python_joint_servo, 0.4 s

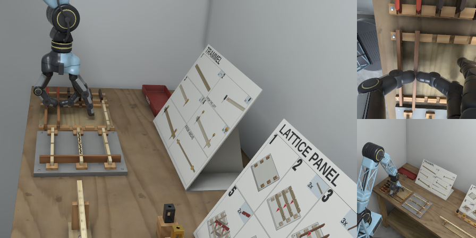R joints 13 25 6 130 -5 26 14, 533 -63 24, -2 1 -100, 96 -29 -2, 0, tips 0 -15 159, 30 95 176, 0 9 160, -30 95 176. Torso joints 490. Camera 115 -1386 569, 51 78 -38, 86 -50 11
arm.servo_j([0.228, 0.439, 0.103, 2.273, -0.086, 0.451, 0.237])
arm.gripper.move(0.000)
arm.move_thumb(0.000, -0.015, 0.159)
arm.move_index(0.030, 0.095, 0.176)
arm.move_middle(0.000, 0.009, 0.160)
arm.move_ring(-0.030, 0.095, 0.176)
torso.move(0.490)

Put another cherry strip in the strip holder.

arm.servo_j([0.233, 0.462, 0.107, 2.269, -0.081, 0.443, 0.231])
arm.move_thumb(0.000, -0.006, 0.154)
arm.move_index(0.030, 0.096, 0.176)
arm.move_middle(0.000, -0.005, 0.152)
